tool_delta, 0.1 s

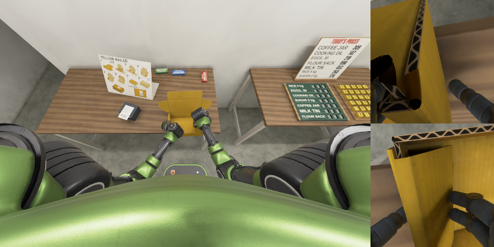R 109 872 374, -19 97 14, -98 -18 -3, 41, tips 0 -30 145, 12 29 146, -12 28 146. L -110 884 375, 6 90 44, -97 -6 25, 40, tips 0 29 146, 12 -28 147, -12 -28 146. Base. Head 0 66. Camera 910, 0 91 41, 100 0 0

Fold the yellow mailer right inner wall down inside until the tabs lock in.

R500496504508499498485t500509498i500492499m500493499 L505499508499501500512i500476503m500500500 B500500500
